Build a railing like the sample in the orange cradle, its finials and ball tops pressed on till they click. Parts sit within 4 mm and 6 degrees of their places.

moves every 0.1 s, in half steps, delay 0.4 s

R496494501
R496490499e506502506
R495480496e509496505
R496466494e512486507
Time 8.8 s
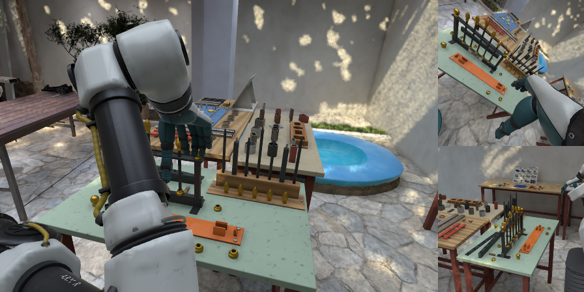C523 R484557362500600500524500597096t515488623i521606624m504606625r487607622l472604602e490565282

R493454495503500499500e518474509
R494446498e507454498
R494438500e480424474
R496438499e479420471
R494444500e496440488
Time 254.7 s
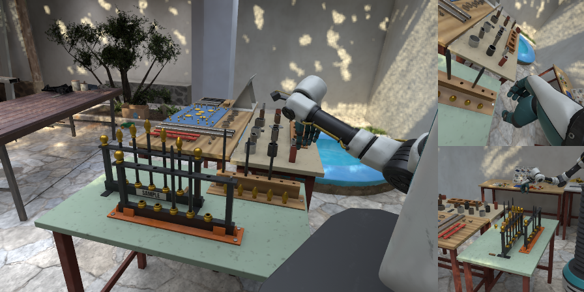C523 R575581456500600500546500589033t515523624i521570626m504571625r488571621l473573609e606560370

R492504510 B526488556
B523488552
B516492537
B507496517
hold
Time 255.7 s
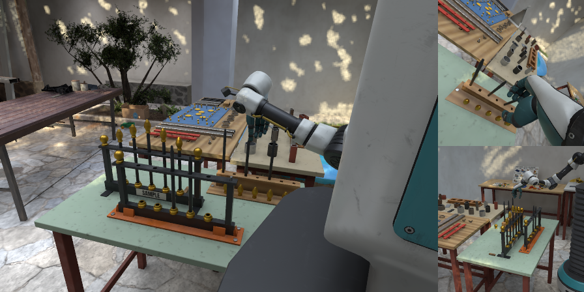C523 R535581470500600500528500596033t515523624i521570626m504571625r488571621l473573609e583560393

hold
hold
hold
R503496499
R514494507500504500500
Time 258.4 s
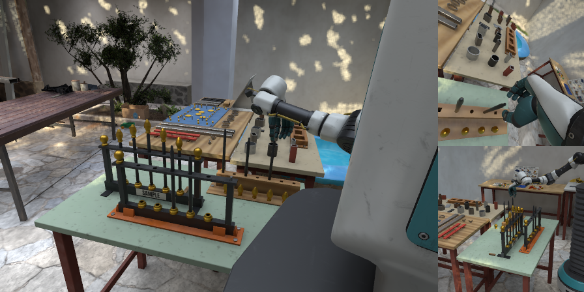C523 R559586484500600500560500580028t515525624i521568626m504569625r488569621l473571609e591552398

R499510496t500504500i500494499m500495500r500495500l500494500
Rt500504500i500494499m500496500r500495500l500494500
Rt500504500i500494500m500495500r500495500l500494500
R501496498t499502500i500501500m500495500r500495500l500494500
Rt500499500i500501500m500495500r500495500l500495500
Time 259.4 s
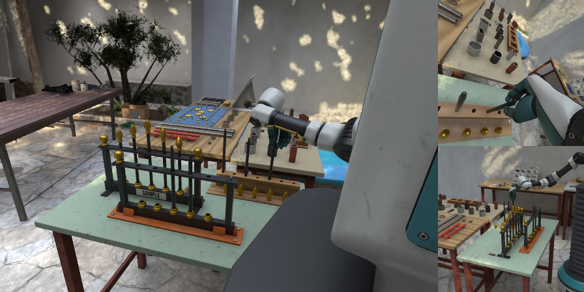C523 R559595484500600501560499580008t515533625i521557626m504555625r487554622l472554610e588556395

Rt500504500i500498500m500498500r500498500l500498500
Rt500507498i499495498m500497499
Rt501513495i499493496m500496498
hold
Rt502513496i499491497m501495498r500498500l500498500
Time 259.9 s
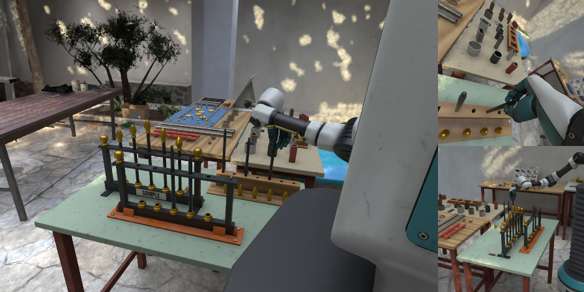C523 R559595484500600501560499580005t515535625i522556626m504553625r487551622l472553609e588556395

hold
Rm501495498
Rt501512496
Rt500509498i499493498m500496499
R499488497
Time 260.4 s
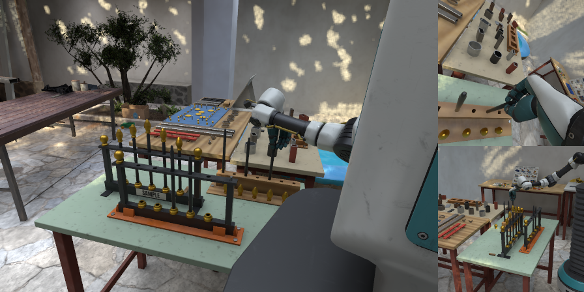C523 R559595484500600501560499580003t515536624i521556626m504552625r487548622l472550610e588556395

R499480497i499493497
R499466497t501509497
R501454498
R501438498
R499428497t501511496i500492497m500496497
R495424496500498500500t501513496i500491497
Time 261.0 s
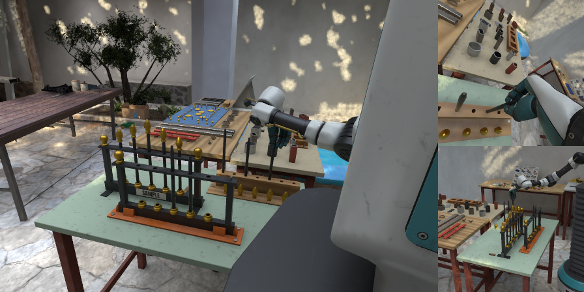C523 R559593484500600501560499580003t515535625i521555626m504552626r487547622l472549609e589555396

R489426494500494500500
R483430489500488500500m501496498
R474434484500482500500
R465440479501474498500i498490496
R458446474501468498500
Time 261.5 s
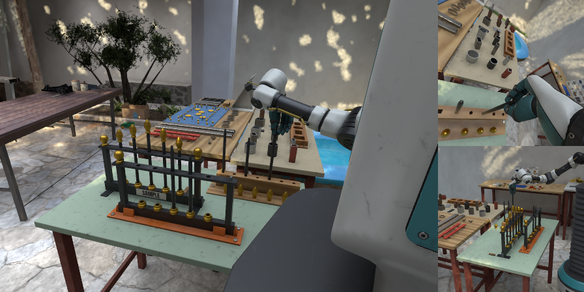C523 R559578484500600501560499580002t515536624i522555626m504551625r487547622l472549609e591550399

R451450470500464500500
R447450466500462500500
R445450463500460500500
R444450461500458500500
R447452459502458501500
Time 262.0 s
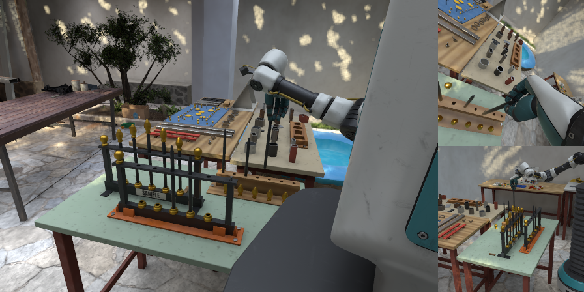C523 R551564480501600502542498591002t515536624i521555626m504551625r487547622l472549609e593545402

R449456458502458501500
R450456456500458500500
R448456456500458500500
R449458454500458500500
R449460452499458502500
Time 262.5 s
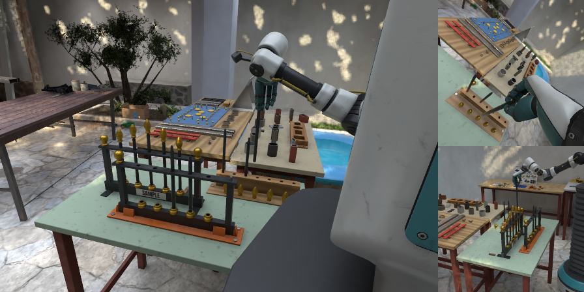C523 R537553471501600503508497600002t515536624i521555626m504551625r487547622l472549609e595542403

R452462451499460502500
R455464449502460501500
R453468447502458501500
R454470445500458500500
R456474446499458502500
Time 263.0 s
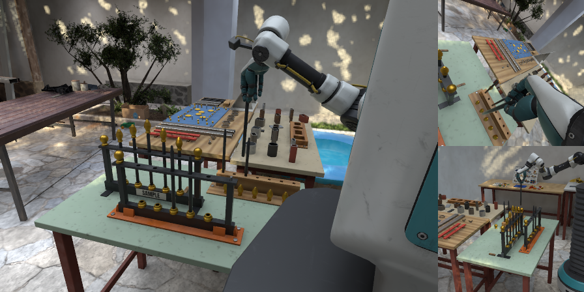C523 R525543460500600503472497596002t515536624i521555626m504551625r487547622l472549609e594540405

R457478444500458500500
R458482444502460501500
R458486444499460502500
R460490445499458502500
R460494445500458500500
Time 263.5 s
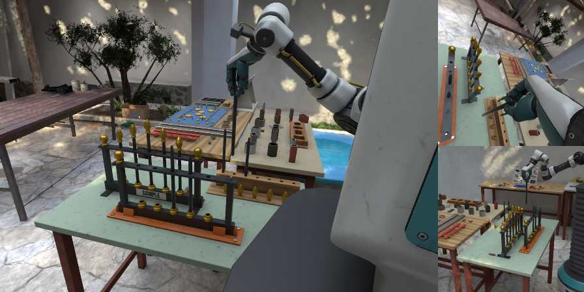C523 R514537447498600504439496579002t515536624i521555626m504551625r487547622l472549609e590540406

R462500448502460501500
R465506451501464503500
R469510457499466502500
R472512464500470500500
R478512473500478500500
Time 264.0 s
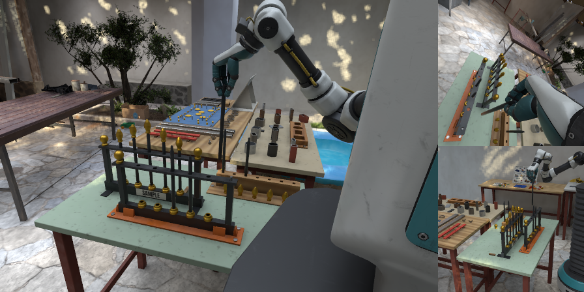C523 R505535434497600503415495553002t515536624i521555626m504551625r487547622l472549609e584544405

R482512479499484502500
R488510485499490502500
R493506489499492502500
R498502493
R499498496
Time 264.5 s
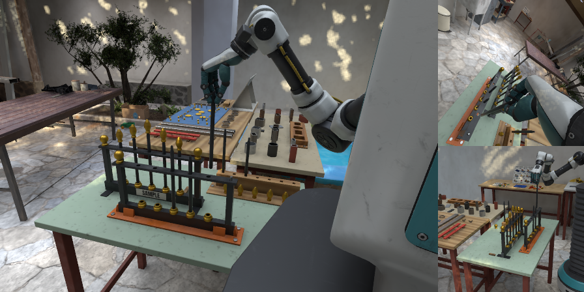C523 R498539425495600503405495530002t515536624i521555626m504551625r487547622l472549609e577550402

R499498497502500501500
R497496497
hold
hold
hold
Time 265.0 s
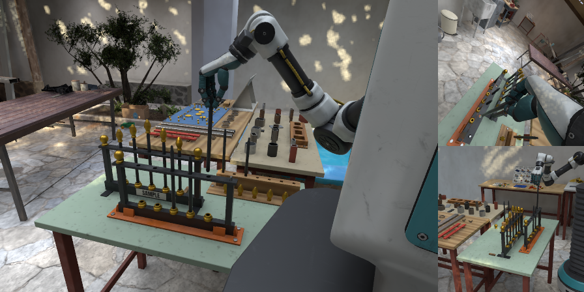C523 R497541424494600502403494525002t515536624i521555626m504551625r487547622l472549609e578551402

hold
hold
hold
R499498496
R501500496
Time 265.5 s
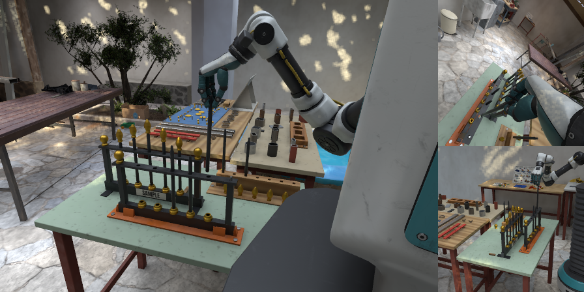C523 R497541424494600503403493525002t515536624i521555626m504551625r487547622l472549609e577551401

R504502495
R504504495
R504504495
R504504495
R502506494
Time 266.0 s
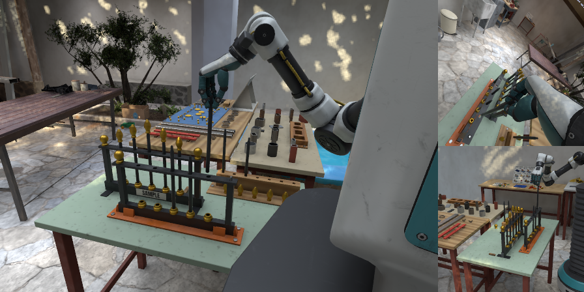C523 R497542424494600503403493525002t515536624i521555626m504551625r487547622l472549609e578551401

R499506496
R499506497
R499508497
R499506497
hold
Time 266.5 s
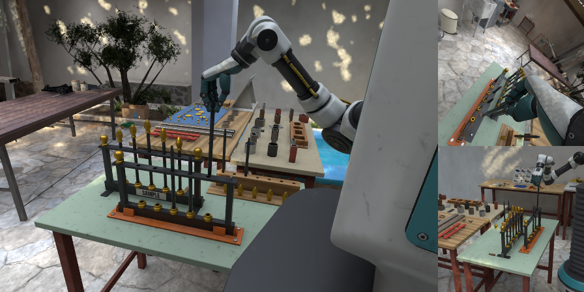C523 R498544423494600502403493525002t515536624i521555626m504551625r487547622l472549609e583550401

R497496497
hold
hold
hold
hold
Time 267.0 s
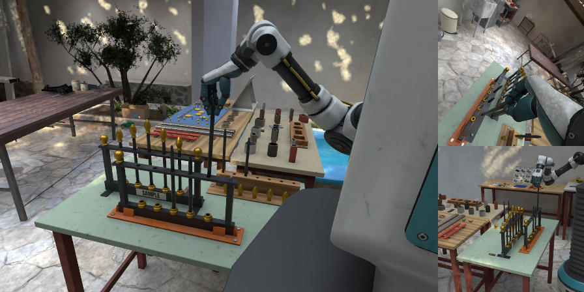C523 R498546423494600503403493525002t515536624i521555626m504551625r487547622l472549609e584551401

hold
R497496497
Rt500512496m500497499
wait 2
R497502497
R497510497501500498500
R497522497499500496500
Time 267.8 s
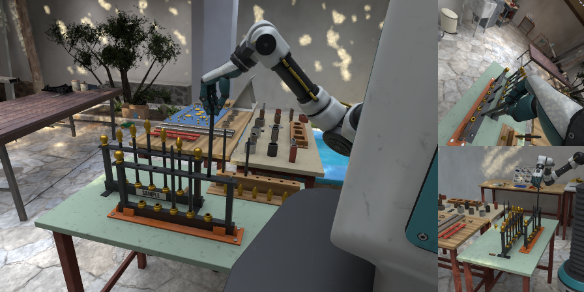C523 R498546423494600503403493525002t515536624i521555626m504551625r487547622l472549609e583551400

R497534497
R495550496
R495562496501500498500
R495568496501500496500
R494572498
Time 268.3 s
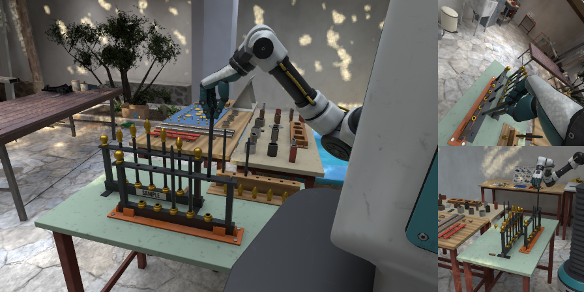C523 R498550423496600502403495525002t515536624i521555626m504551625r487547622l472549609e582554399

R494568498501500496500
R495558496
R495544496501500498500
R497532497501500498500
R499518497
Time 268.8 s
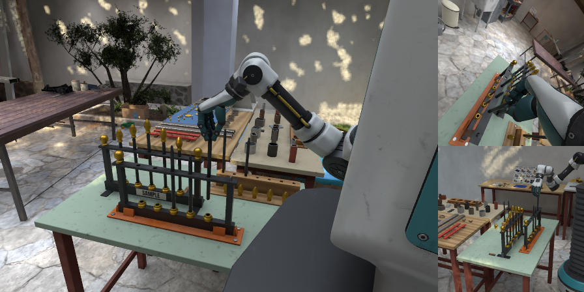C523 R497567423498600502403497525002t515536624i521555626m504551625r487547622l472549609e581563389

R499510497499500497500
R499502497499500496500
R497498497
Rt501511496m500496498
R499496497
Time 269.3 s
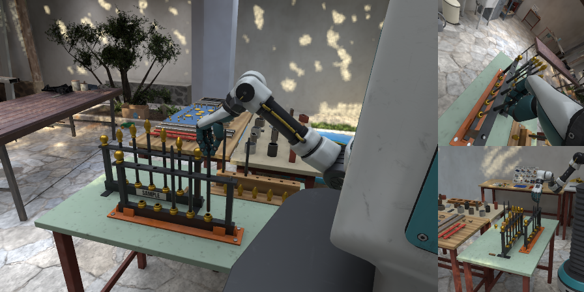C523 R496577423499600502403499525002t515536624i521555626m504551625r487547622l472549609e579569382

hold
hold
hold
hold
hold
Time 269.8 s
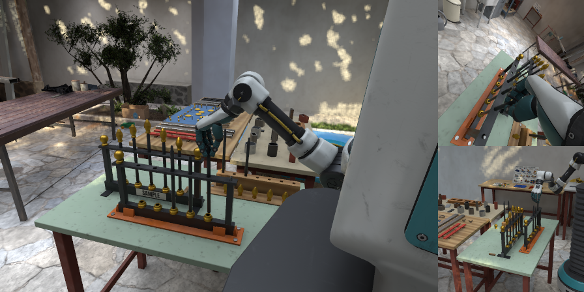C523 R496578423501600502403501525002t515536624i521555626m503551625r487547622l472549609e577570381

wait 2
R499498496
R501502496501500503500
R501502496
R501502496501500503500
R501500498501500504500
R501502498
R501504498
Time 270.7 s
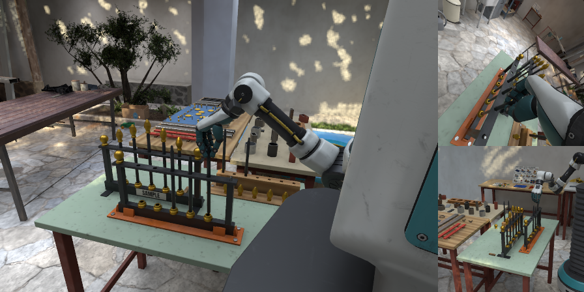C523 R496579423500600502403500525002t515536624i521555626m503551625r487547622l472549609e578570381

R499508496502500501500
R499508497
R499508497
R499508497
R499508496
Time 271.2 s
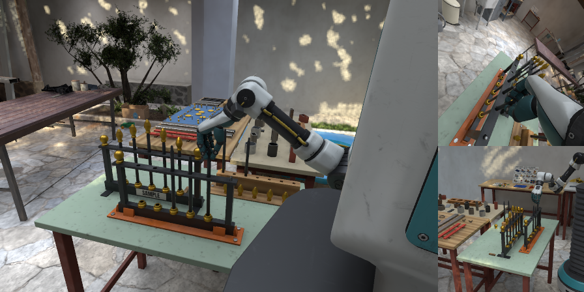C523 R497580423498600503403498525002t515536624i521555626m503551625r487547622l472549609e581570381

R499508497
R501508498
R501510498
R499510497
R499508497
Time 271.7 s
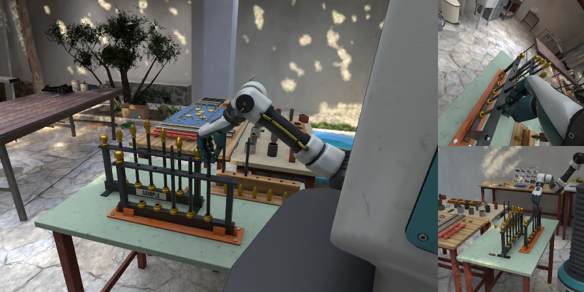C523 R496583423498600503403497525002t515536624i521555626m503551625r487547622l472549609e581571379

R499506497
R499506497
R499508497
R499510497
R499510497
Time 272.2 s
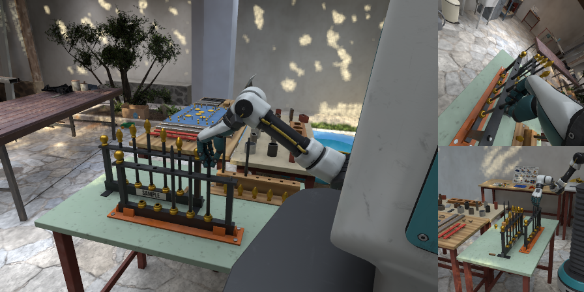C523 R497587423498600503403497525002t515536624i521555626m503551625r487547622l472549609e582572377

R499508497
R501508498
R501508498
R501508498
R499508497
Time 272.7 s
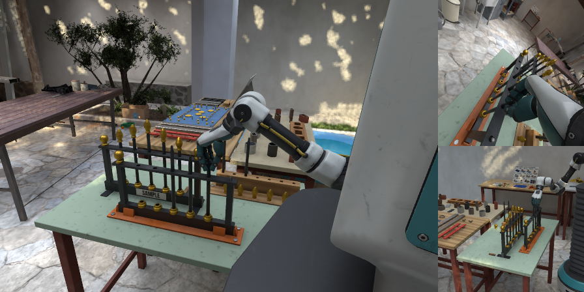C523 R496590423498600503403497525002t515536624i521555626m503551625r487547622l472549609e582573376

R499508497499500502500
R499508497
R498506499
hold
R499498497i499490496m501496498
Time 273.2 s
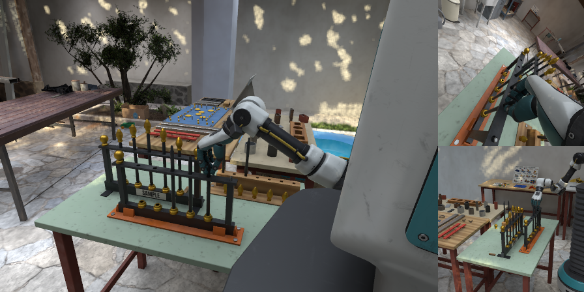C523 R497593423498600503403497525002t515536624i521555626m503551625r487547622l472549609e582574374

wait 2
Rt502511497
Rt501505499i500495499m500498499
Rt500499500i500501500m500501500
R499496497t500498500i500503500m500503500r500503500l500503500
R499492497t500496500i500505500m500505500r500505500l500505500
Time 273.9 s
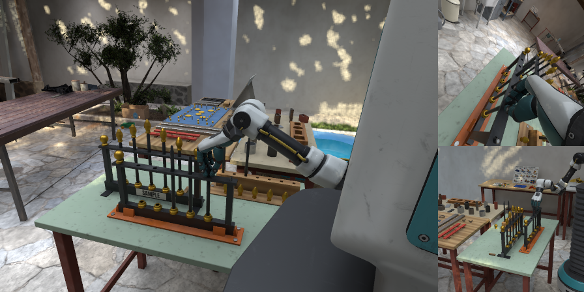C523 R496595423497600503403496525002t515536624i521555625m504550625r487547622l472549609e582574374

R499474497t500489500i500512500m500514500r499519501l499516501
R498452499t500487499i500514499m500521499r499521500l499519500
R502438505t500492500i500510500m500516500r500518500l500514500
R506432513500502500500i500504500m500507500r501508499l501507499
R515434535500506500500l501505499
R523436559498506499500
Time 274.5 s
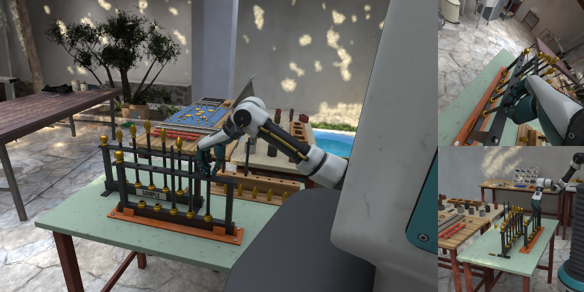C523 R497592423497600503403496525018t515528625i521564626m504560625r486558622l471559610e583573374

R531446584498506499500
R535456598498504499500
R541470604
R545482606
R550496603500502500500
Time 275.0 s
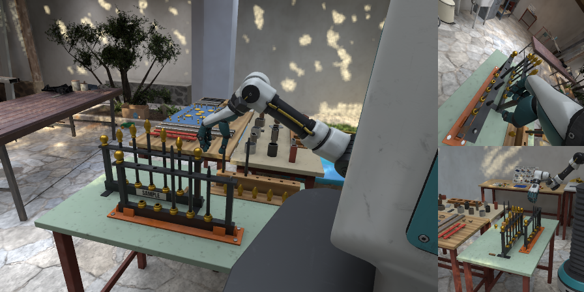C523 R500576432498600502404497528033t515523624i521570626m504571625r487571621l472572609e587564388

R554506603
R558516598499504497500
R561520595499504497500
R565526592501506498500
R566530588502508501500
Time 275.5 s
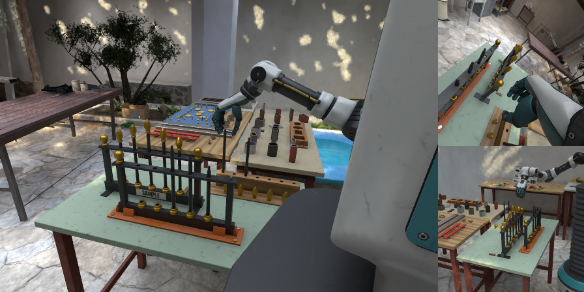C523 R512572458498600501405498530033t515523624i521570626m504571625r487571621l472573609e595546401

R560532575500508500500
R548530560501506498500
R534526540501504498500
R522520523501504498500
R512512509
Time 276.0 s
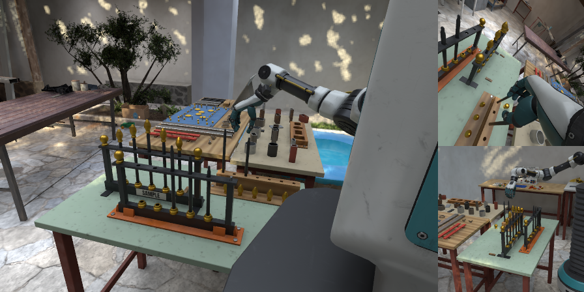C523 R528579483498600500406498535033t515523624i521570626m504571625r487571621l472573609e590541406

R506506502
R501500498501500498500
hold
hold
hold
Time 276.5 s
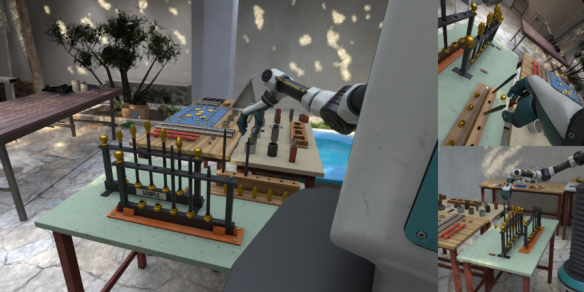C523 R535585491499600499407500537033t515523624i521570626m504571625r487571621l472573609e582539408

hold
hold
hold
R504494495
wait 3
R502508494t500506500i500494500m500496501r500496500l500495500
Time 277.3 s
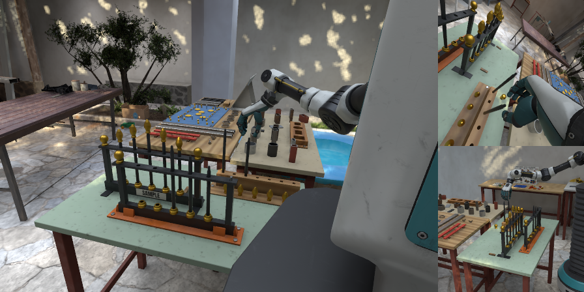C523 R534585491500600499407500537033t515523624i521570626m504571625r487571621l472573609e581539408

R502522494
R502534494502500501500t500506500i500494500m500495500r500496500l500495500
R501536496t500505500i500494500m500494500r500496500l501495500
R501532496t500504500i500494500m500494500r500496500l501495500
R499522496t500504500i500494500m500495500r500496500l500495500
R499508496t500505500i500493500m500494500r500496500l500496500
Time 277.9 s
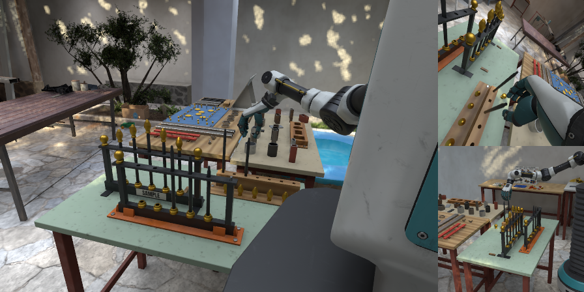C523 R535588491500600499407500537026t515527625i521566626m504568626r487568621l472569609e582540408

Rt500505500i500493500m500494500r500496500l500496500
Rt500505500i500493500m500494500r500496500l500496500
Rt500500499i500499499m500494500r500496500l500496500
Rt501503499i499496498m500499499r500493500l500494500
Rt501508498i499493498m500499499r500489500l500491500
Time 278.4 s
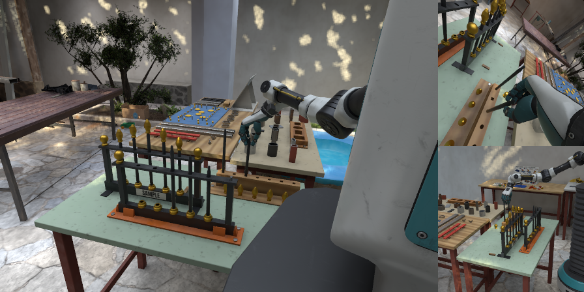C523 R535595491500600500407500537011t515533625i521558626m504560626r487562621l472562609e580542407

Rt502513497i499491498
Rt501511497m500499499
Rm500498499
hold
hold
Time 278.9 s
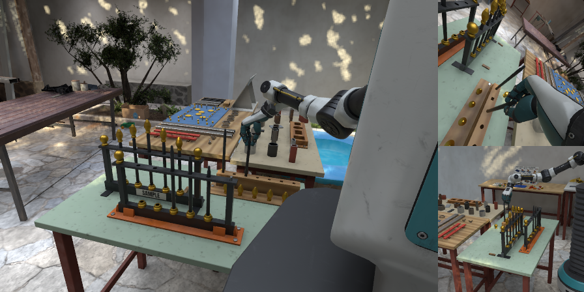C523 R535595491500600500407500537005t515534625i521555626m504554625r487553622l472554609e580542407

R500494494
R500490494
R500484494
R500478494
R500466494t502509497
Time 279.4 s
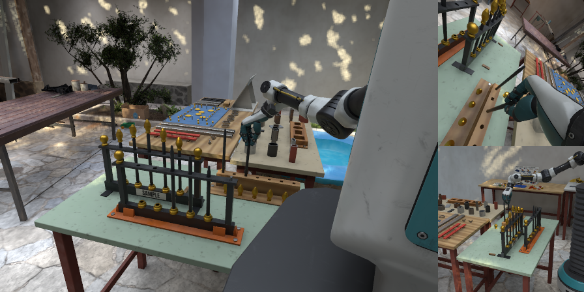C523 R535595491500600500407500537004t514536624i521554627m504554625r487548621l472550609e580542407

R501454496
R501440496t503511497i499491497
R499432496t503512496i499491496
R498426495500502500500t503513496i499490496m501497499
R493422491
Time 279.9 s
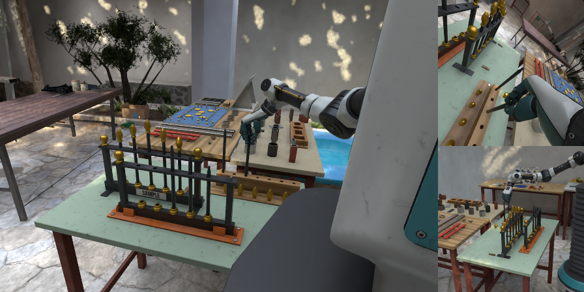C523 R535592491500600500407500537004t514536624i521554627m503555625r487548621l472550609e582542407

R486420486502502501500
R475420480502504501500
R464420476500506500500
R453418470499506502500
R442418462499506502500
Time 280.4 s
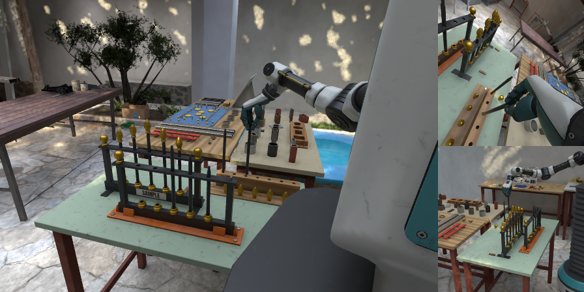C523 R535577490500600500408500538003t514536624i521554626m504554625r487548621l472550609e586537408

R435416457500508500500
R429416455500506500500
R426418452502506501500
R425422449
R424426447500504500500
